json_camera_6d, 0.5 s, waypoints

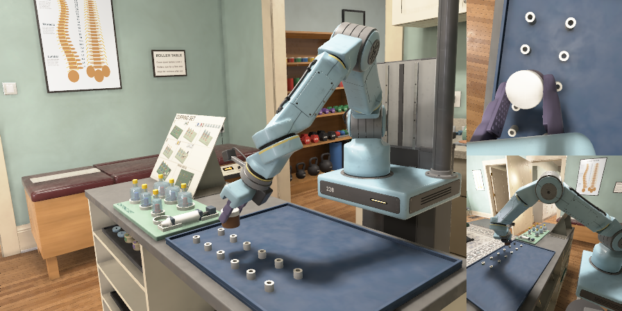R 6 122 831, -42 77 48, 58 -19 80, 39. Base. Camera 373, -6 -98 -18
{"arm": {"position": [0.006, 0.122, 0.831], "rotation": [-0.702, -0.610, 0.367, 0.576, -0.185, 0.796], "gripper": 0.039}, "base": [0.000, 0.000, 0.000]}

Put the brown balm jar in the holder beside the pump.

{"arm": {"position": [-0.137, 0.104, 0.979], "rotation": [-0.701, -0.611, 0.368, 0.576, -0.182, 0.797], "gripper": 0.033}, "base": [0.000, 0.000, 0.000]}
